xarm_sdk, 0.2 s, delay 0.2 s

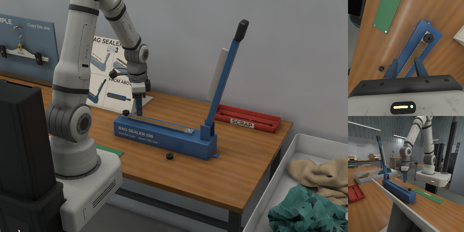R 441 -18 939, -1 1 -100, 84 55 -1, 42. Base. Camera -928 -828 1803, 78 38 -49, 43 -90 -1
arm.set_servo_cartesian([440.8, -17.6, 938.9, -179.6, -0.6, 123.2])
arm.set_gripper_position(326)
base.move(0.0, 0.0, 0.0)

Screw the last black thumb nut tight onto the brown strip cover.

arm.set_servo_cartesian([398.1, -123.3, 927.3, -180.1, -0.7, 161.1])
base.move(0.0, -0.1, 0.0)
